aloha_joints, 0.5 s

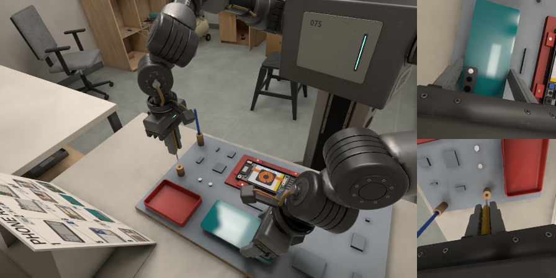R joints 117 4 -129 66 -66 40 42, 635 -136 125, 0 1 -100, 95 32 0, 14. L joints 97 30 -101 81 -56 17 -107, 639 146 52, 13 -45 -88, -96 -27 0, 81. Torso joints 628. Camera 849 308 552, -45 -61 -65, -74 66 -10
[1.690, 0.516, -1.769, 1.416, -0.980, 0.292, -1.872, 0.73, 2.036, 0.062, -2.254, 1.147, -1.156, 0.690, 0.739, 0.12, 0.628]

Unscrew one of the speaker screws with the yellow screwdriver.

[1.670, 0.512, -1.774, 1.404, -0.965, 0.283, -1.884, 0.64, 2.036, 0.063, -2.253, 1.148, -1.156, 0.689, 0.739, 0.00, 0.628]
